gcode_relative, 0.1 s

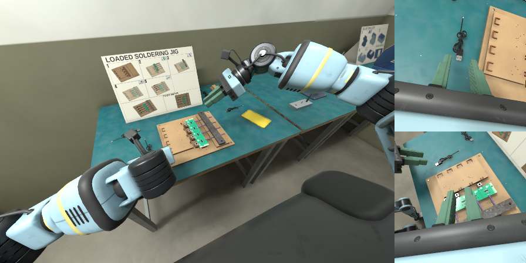R 579 -225 178, 19 74 -65, 97 -25 0, 17. L 506 17 67, 72 8 -69, 10 -100 -1, 31. Base. Head -23 46. Camera 214 -31 448, 64 -27 -72, -38 -92 0

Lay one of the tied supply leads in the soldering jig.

T2 G91 G1 X7.4 Y0.3 Z-7.3 A-0.2 B0.0 C0.2 S21.0
